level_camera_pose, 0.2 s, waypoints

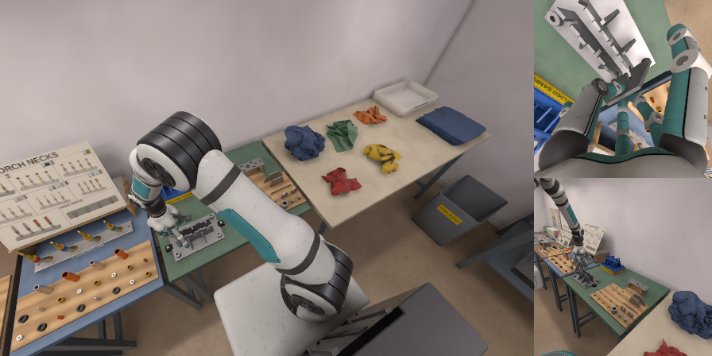R -371 801 370, 0 100 0, -87 0 -49, 2, tips 0 -9 145, 89 -29 145, 6 7 147, -6 7 146, -94 -31 143. Base. Camera 1733, 0 79 62, 100 0 0
R407700342500600500413500451002t500500500i500500500m500500500r500500500l500500500 B500500500

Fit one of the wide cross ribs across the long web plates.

R407701342500600500412500452012t500523482m486481483r514482484
